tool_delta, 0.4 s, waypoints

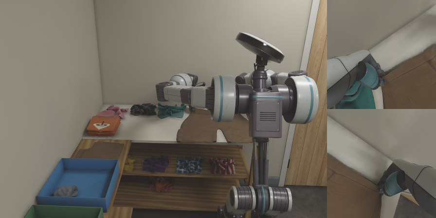R 571 969 2187, -2 91 -42, 4 43 90, 0, tips 21 49 154, 29 68 155, 5 62 154. L 231 976 2198, -2 90 -44, -5 -44 -90, 0, tips 22 -46 154, 31 -63 155, 4 -58 154. Base. Camera 1815, 0 41 91, 100 0 0

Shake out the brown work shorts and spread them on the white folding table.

R499525499504500500501t504537483i500476489m501489494 L500476499496500500501t504465485i497524489m503508495 B500500500
